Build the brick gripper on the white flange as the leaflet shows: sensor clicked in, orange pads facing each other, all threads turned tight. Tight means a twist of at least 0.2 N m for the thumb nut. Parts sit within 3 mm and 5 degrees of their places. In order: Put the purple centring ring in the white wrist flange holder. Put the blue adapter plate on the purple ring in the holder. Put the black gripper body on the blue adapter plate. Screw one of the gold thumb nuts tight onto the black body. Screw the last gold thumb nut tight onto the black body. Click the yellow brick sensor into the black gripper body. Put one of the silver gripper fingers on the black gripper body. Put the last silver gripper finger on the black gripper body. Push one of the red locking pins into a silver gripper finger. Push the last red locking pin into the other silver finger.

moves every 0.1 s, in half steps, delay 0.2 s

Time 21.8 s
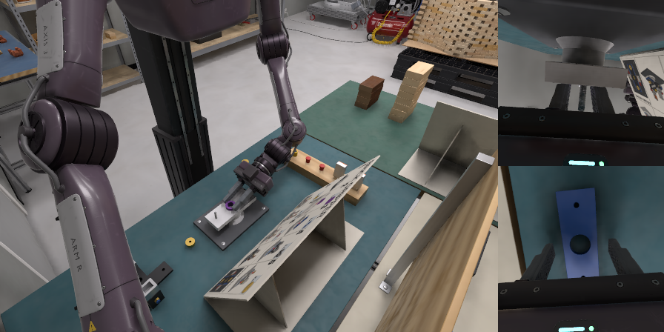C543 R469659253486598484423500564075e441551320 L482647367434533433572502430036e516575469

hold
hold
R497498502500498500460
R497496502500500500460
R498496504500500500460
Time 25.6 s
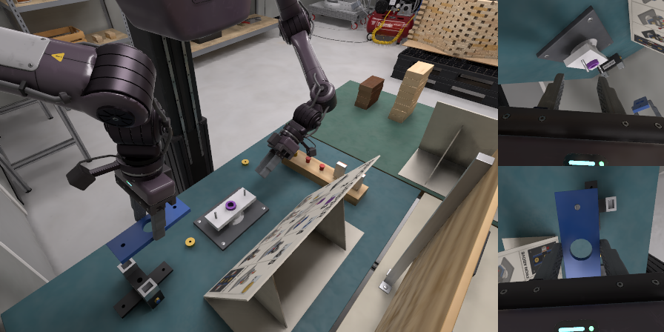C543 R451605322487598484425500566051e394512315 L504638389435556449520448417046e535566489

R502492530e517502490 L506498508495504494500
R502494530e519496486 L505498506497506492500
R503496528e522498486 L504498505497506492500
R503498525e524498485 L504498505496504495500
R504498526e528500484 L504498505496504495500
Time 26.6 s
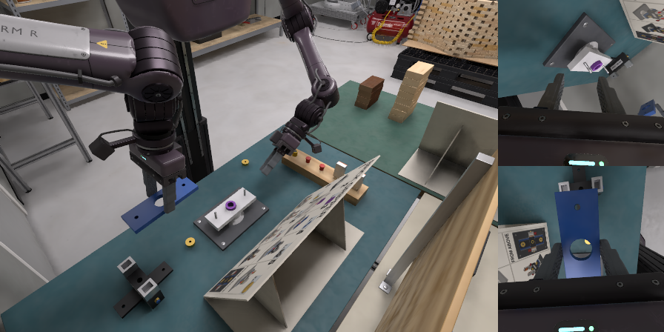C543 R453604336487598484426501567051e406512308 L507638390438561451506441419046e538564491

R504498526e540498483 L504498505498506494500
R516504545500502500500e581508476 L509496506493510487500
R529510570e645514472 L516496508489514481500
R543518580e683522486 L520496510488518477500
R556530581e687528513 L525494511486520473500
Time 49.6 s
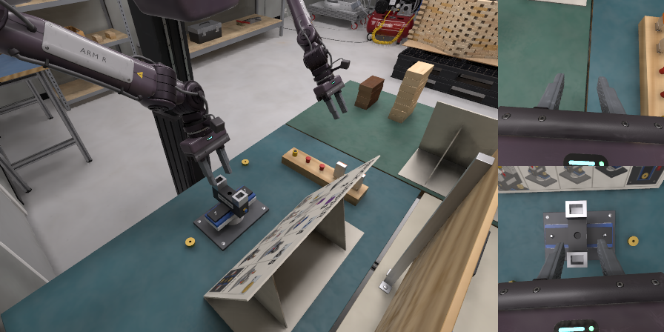C543 R477622371530592474437499422045e407514340 L580631455546577456431500427046e532542554

R414510478507472517500
R431534461507472517500
R456554447507470517500
R478566439507470517500
R495572439507470517500
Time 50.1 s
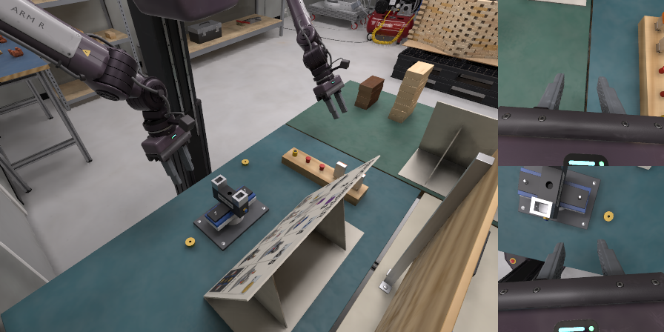C543 R454622365519597488465495407045e393499346 L579630455546577456431500427046e532542554

R506574443506470518500
R515576450506470518500
R518576459505474516500e576560475
R517574469504478511500
R512554481502486508500
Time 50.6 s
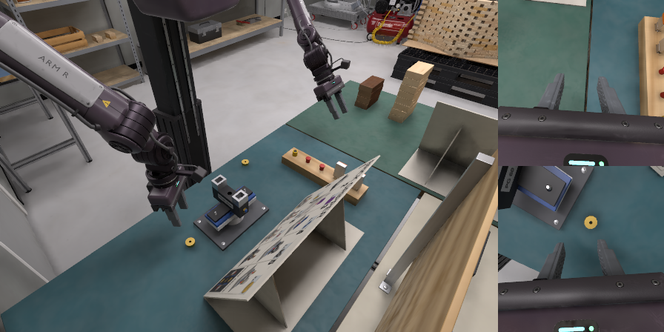C543 R454643349505600498493498400045e409514339 L580630454546577456431500427046e532542554

R502524496
R498502501
hold
hold
R498520501500498500500
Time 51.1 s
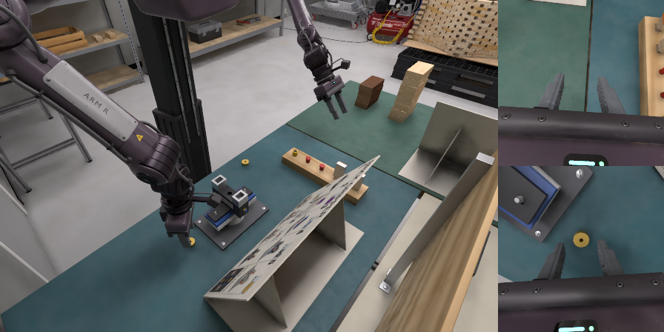C543 R457652346500600500502500400045e415520338 L580631455546577456431500427046e532542554

R498540501
R499542503
R500530500
R498514501
hold
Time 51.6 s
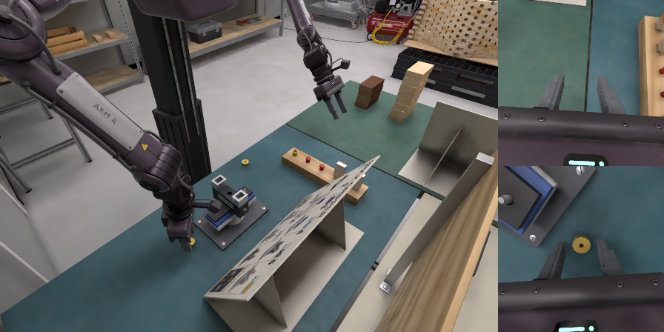C543 R457660346500600500503500400045e420525338 L580631454546577456431500427046e532542554

hold
R498498501500500500460
R498498501500500500460
R500500500500500500460
hold
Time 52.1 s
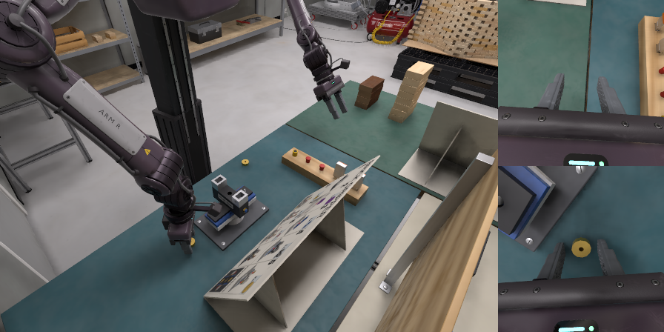C543 R456661346500600500503500400045e420525339 L579631455546577456431500427046e532542554

R499498503500500500462
hold
hold
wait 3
R498472501500494500500
R501444502500488500500
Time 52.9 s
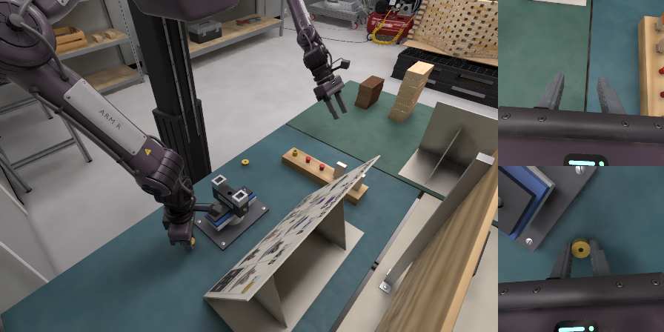C543 R456661346500600500503500400024e420525339 L579631455546577456431500427046e532542554

R508428507500478500500
R516424516500468500500
R532430528500464500500
R546444536500466500500
R556460541498466501500
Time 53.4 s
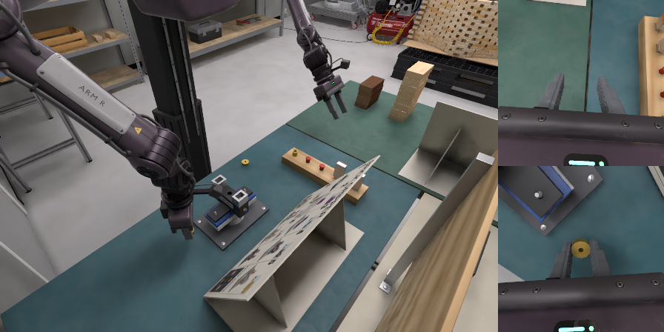C543 R459645348500600500522500403024e413516338 L579630455546577456431500427046e532542554

R559474542500468500500
R547496533500474500500
R526512522501480502500
R510512513
R500504504500498500500
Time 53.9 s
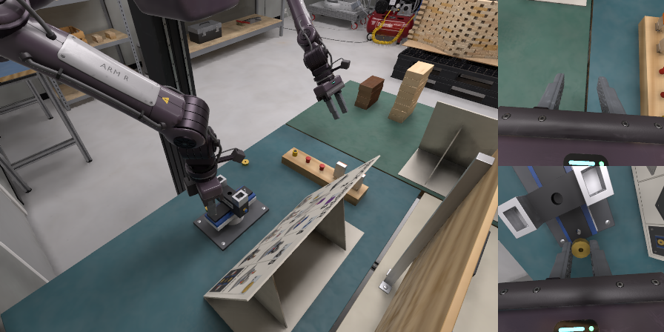C543 R473638357500600500549500413024e421519336 L580631455546577456431499427046e532542554

hold
hold
R498504501
R498512501e512502497
R498512501
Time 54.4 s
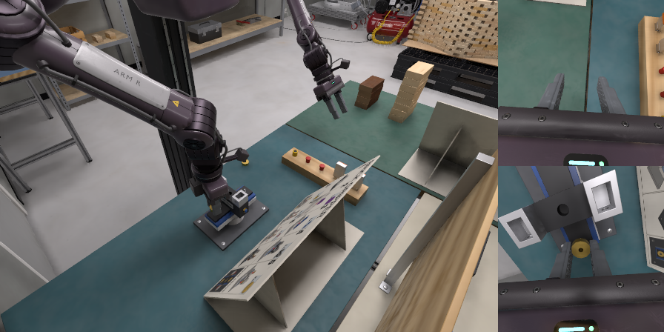C543 R474640358500600500552500414024e422520336 L579630455546577456431500427046e532542554

R500508500499500498500
R498508501
R498510501
hold
hold
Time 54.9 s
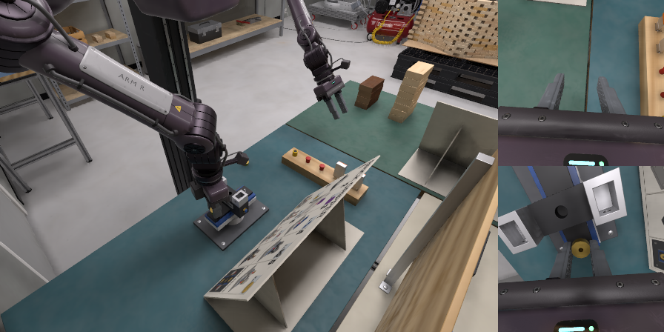C543 R474643358500600500552500414024e424520336 L580631455546577456431500427046e532542554

hold
hold
R498500501500546500500
R498500501500592500500
R498500501500606500500
R498500501500608500500
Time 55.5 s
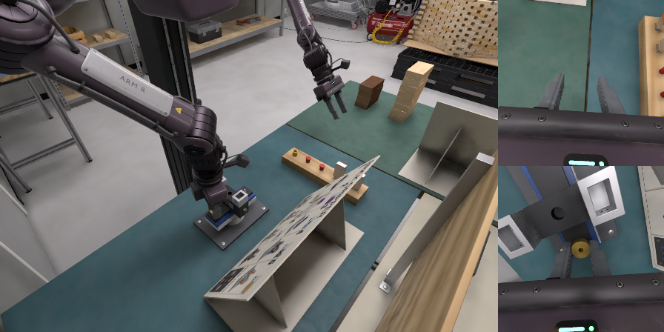C543 R474643358500600500530500405023e423522337 L580631455546577456431500427046e532542554

R498500501498608501500
R498500501498608501500
R497500499499610498500
R497500499499610498500e499504503
R497500499498608501500
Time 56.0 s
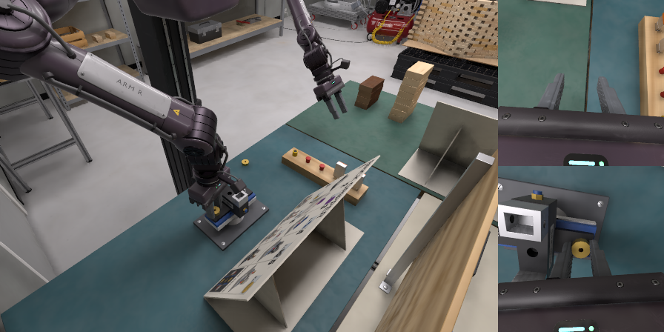C543 R474643358500600500442500419023e421524338 L580631455546577456431500427046e532542554

R497500499498608501500
R497500499500608500500
R496500498500608500500
R495500499498608501500
R495500499498608501500
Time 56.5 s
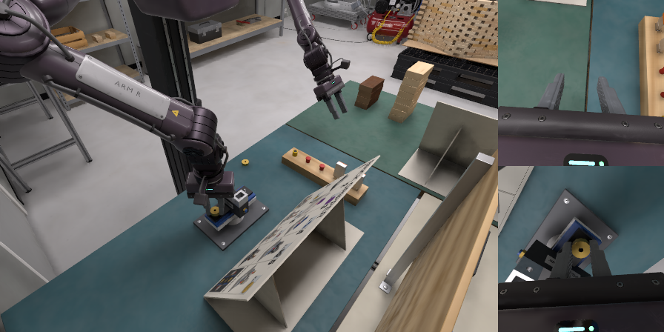C543 R474643358500600500402500519023e419526339 L580631455546577456431499427046e532542554

R495500499500608500500
R495500499498610501500e499506503
R495500499498610501500
R493500500500608500500
R494500501500608500500
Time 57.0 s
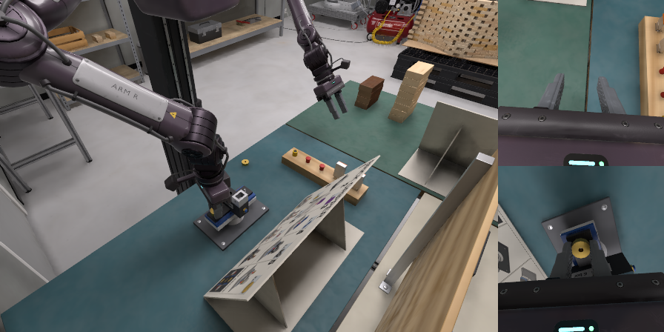C543 R474643358500600500457500590023e418527340 L580631455546577456431499427046e532542554

R494500501498608501500
R494500501500608500500
R494500501500608500500e499506503
R494500501500608500500
R495502503500600500511
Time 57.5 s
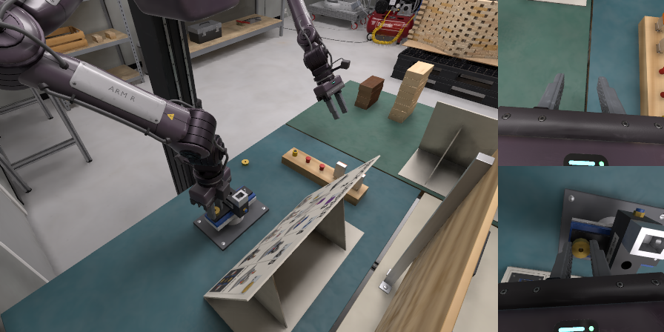C543 R474644358500600500564500576023e415529341 L580631455546577456431500427046e532542554

R495502503500562500500
R495502503500522500500
hold
hold
R501498502500498500500
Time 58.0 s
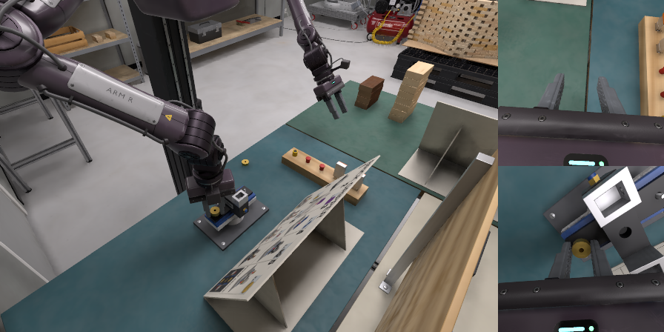C543 R474644358500600500596500527033e414530342 L580631455546577456431500427046e532542554

hold
hold
hold
R499498503500456500500
R499498503500412500500
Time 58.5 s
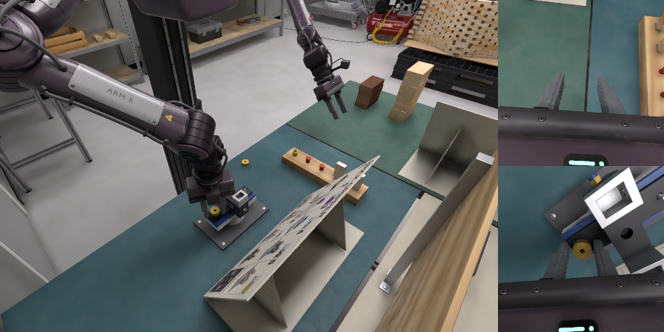C543 R474644358500600500596500528034e414530342 L580631455546577456431500427046e532542554

R498498501500398500500
R498498501500398500500e512490493
R498498501500398500500
R498498501500398500500
R497500502500398500500
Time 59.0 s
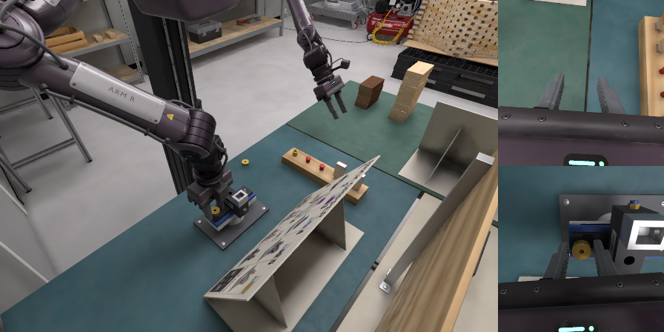C543 R474644358500600500545500589034e416528341 L580630455546577456431500427046e532542554

R498498501500398500500
R498498501500398500500
R498498501500398500500
R498498501500396500500
R498498501500396500500e515494494
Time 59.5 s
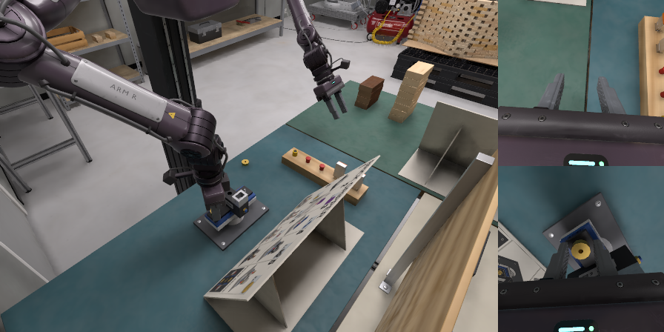C543 R474644358500600500452500587034e417527340 L580631455546577456431500427046e532542554

R500498500500398500500
R500498500500398500500
R497500502500398500500
R499500503500398500500
R499498503500398500500
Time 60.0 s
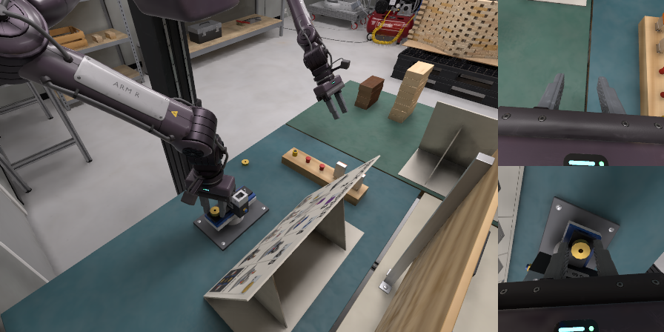C543 R474643358500600500400500508034e420525338 L580631455546577456431500427046e532542554

R500498500500398500500
R498498501500398500500e513490495
R498498501500396500500
R498498501500396500500
R499500503500398500500
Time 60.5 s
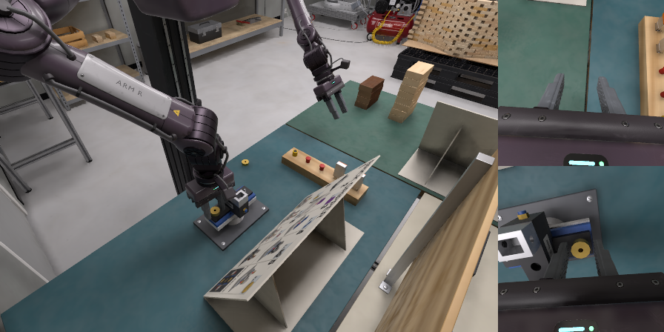C543 R474643358499600500438499422034e422523337 L580630455546577456431500427046e532542554

R499498503500398500500
R498498501500398500500
R498498501502398499500
R499498503502398499500e516492495
R498498501500398500500
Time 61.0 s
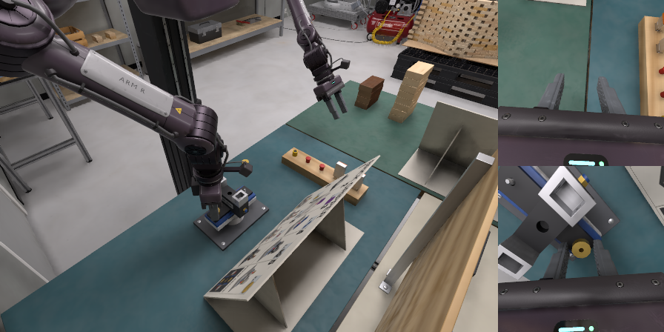C543 R474643358500600499531500405034e423522337 L580631455546577456431500427046e532542554

R501498502500404500500
R499498503500440500500
R498500501500480500500
hold
R498498501500500500466
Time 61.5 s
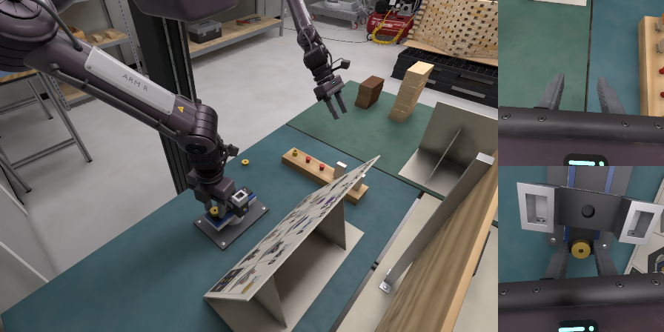C543 R474643358500600500588500452034e426520336 L580631455546577456431500427046e532542554

R498498501
hold
hold
hold
hold
R498500501500508500500
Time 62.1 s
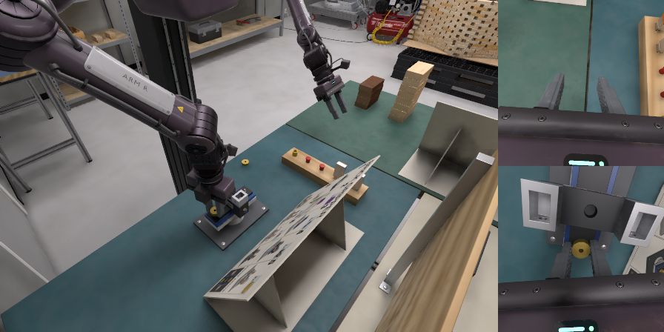C543 R474643358500600500588500452023e426520336 L580631455546577456431500427046e532542554

R498500501500546500500
R498500501500586500500
R497500502500604500500
R497500502500608500500
R497500502500608500500
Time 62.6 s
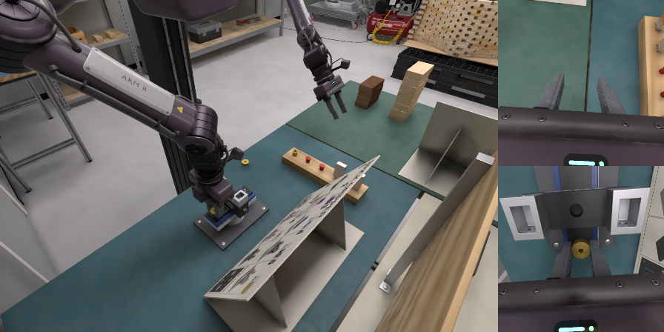C543 R474643358500600500559500419023e424521336 L580631455546577456431500427046e532542554

R497500502498608501500e499508503
R497500502498608501500
R497500502500606500500
R497500502500606500500
R497500502498608501500
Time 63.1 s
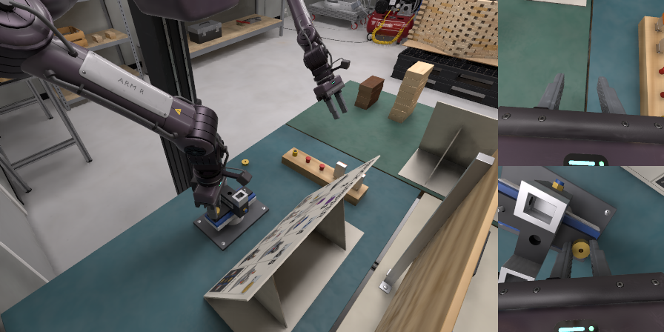C543 R474643358500600500461500408023e422523337 L580631455546577456431500427046e532542554

R498500504498608501500e503506501
R498500504500608500500
R498500504500608500500
R498500504500606500500
R498500504500606500500
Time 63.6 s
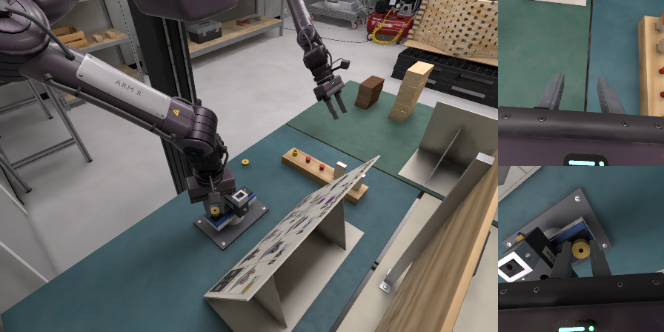C543 R474643358500600500401500487023e420525338 L580631454546577456431500427046e532542554

R498500504500608500500
R498500504500608500500
R499500503500608500500
R499500503500608500500e501506502
R499500503500608500500
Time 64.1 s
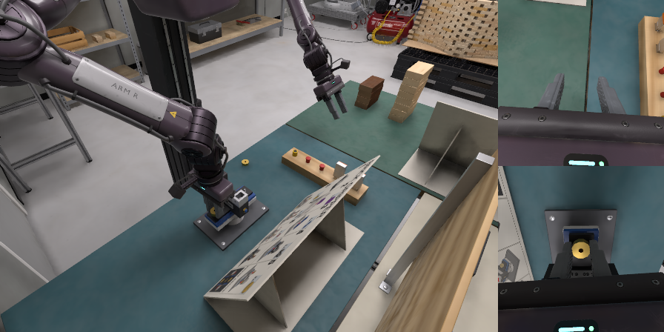C543 R474643358500600500437500578023e417527340 L580631455546577456431500427046e532542554

R499500503500608500500
R499500503500608500500
R499500503500606500500
R499500503498606501500
R499500503498608501500
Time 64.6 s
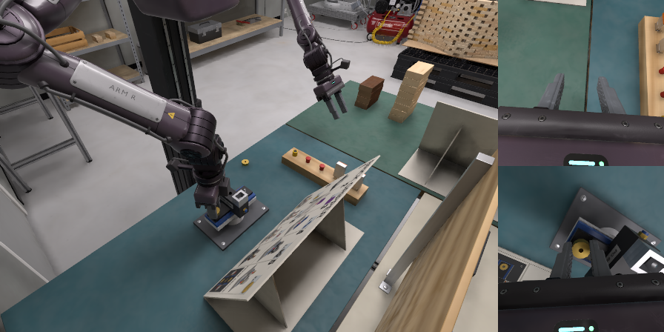C543 R474643358500600500524500597023e416528340 L580631455546577456431500427046e532542554

R498500501500608500500e498506504
R498500501500608500500
R498500501500600500511
R498500501500562500500
hold
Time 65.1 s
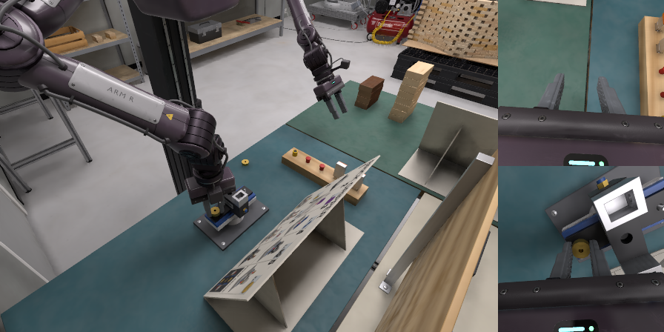C543 R474643358500600500598500520023e414531342 L580631455546577456431500427046e532542554

R498500501500504500500
hold
hold
R499498503500456500500
R499498503500412500500
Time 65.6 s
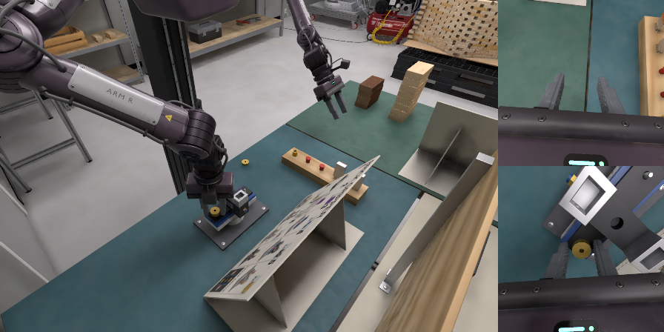C543 R474644358500600500600500502034e414531342 L580631455546577456431500427046e532542554

R498498501499398498500e511488491
R498500501500398500500
R500500500500396500500
R498500501500396500500
R496498500500398500500
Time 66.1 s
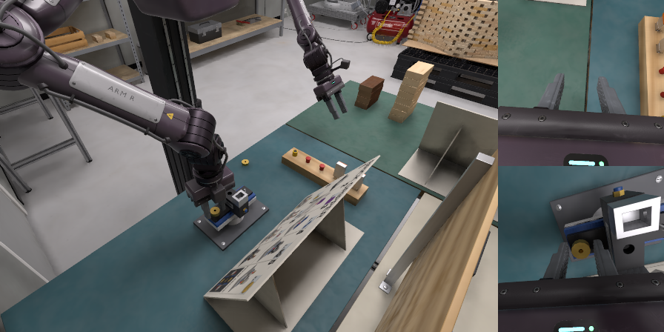C543 R474643358500600500574500567034e416529341 L580631455546577456431500427046e532542554

R498498501500398500500
R498498501500398500500
R500498500500398500500
R498500501500398500500
R498500501500398500500e512492493
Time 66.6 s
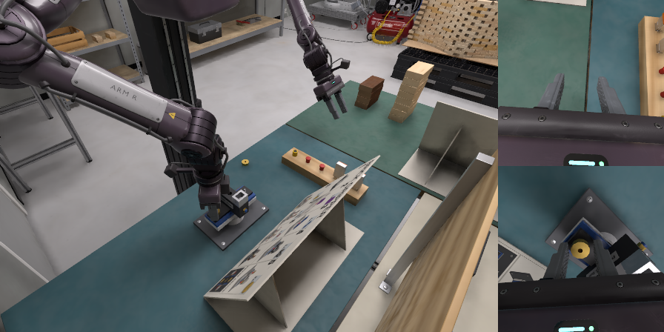C543 R474643358500600500476500597034e417528340 L580631455546577456431500427046e532542554

R498498501500398500500
R498498501500396500500
R497500502500396500500
R498498501500398500500
R498498501500398500500
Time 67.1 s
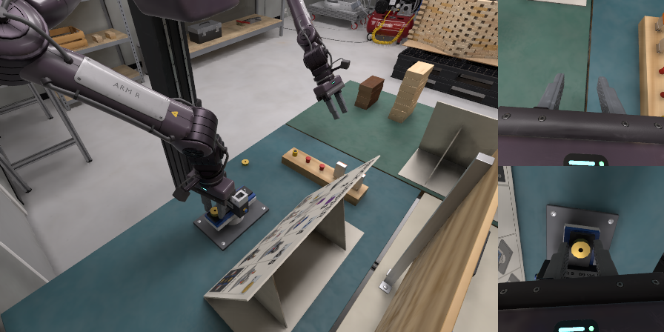C543 R474643358499600500406499533034e419526339 L580631455546577456431500427046e532542554

R501500502500398500500
R499500503500398500500e513492495
R498498501500398500500
R498498501502398499500
R498500501502398499500
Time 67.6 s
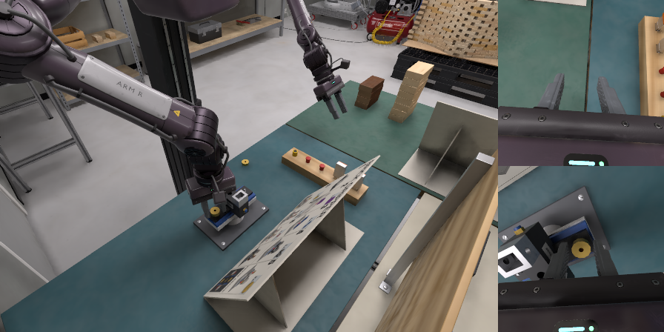C543 R474643358499600500420499440034e422524338 L580630455546577456431500427046e532542554

R498500501500398500500
R500498500500396500500
R498498501500396500500e515490494
R499498503500398500500
R499498503500398500500
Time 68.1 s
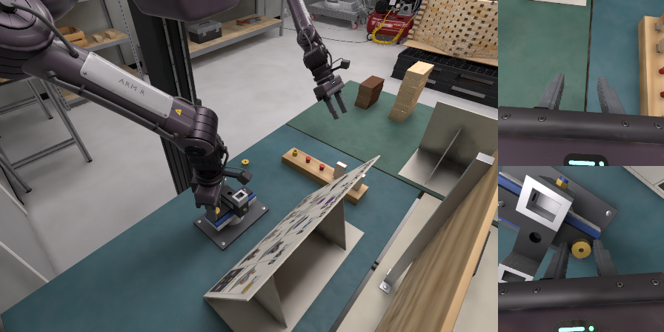C543 R474643358499600500505500400034e424522337 L579631455546577456431500427046e532542554

R498500501500404500500
R498498501500442500500
R497498502500480500500
hold
R498500501500500500466
